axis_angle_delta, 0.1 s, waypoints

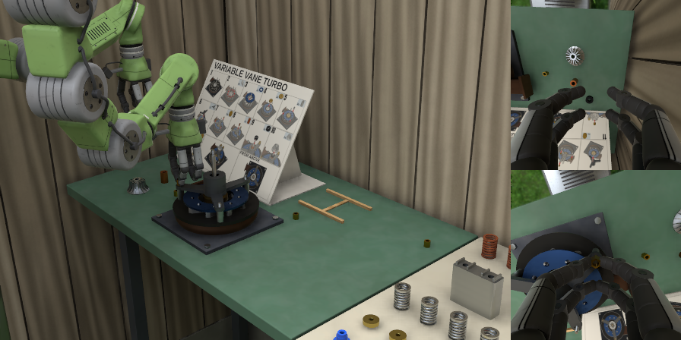R 443 20 100, 0 0 -100, 24 97 0, 7, tips 19 -11 146, 18 11 146, -18 5 143, -18 -5 143. L 480 297 185, 0 0 -100, -2 100 0, 29, tips 19 23 147, 18 -22 147, -18 -23 146, -18 23 147. Base. Camera -370 -1286 773, 56 72 -40, 78 -62 -3

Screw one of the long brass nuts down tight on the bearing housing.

right position: -0.7 -1.0 0.0; rotation: 0.00 0.00 -1.00 40.3; gripper: 0.0; thumb: 0.0 2.1 -1.1; index: 0.0 -3.1 -1.8; middle: 0.0 -2.2 -1.3; ring: 0.0 2.2 -1.3
left position: 0.0 0.0 0.0; rotation: -0.68 -0.05 0.74 0.3; gripper: 2.9; index: 0.0 0.0 0.0; middle: 0.0 0.0 0.0; ring: 0.0 0.0 0.0
base: 0.0 0.0 0.0
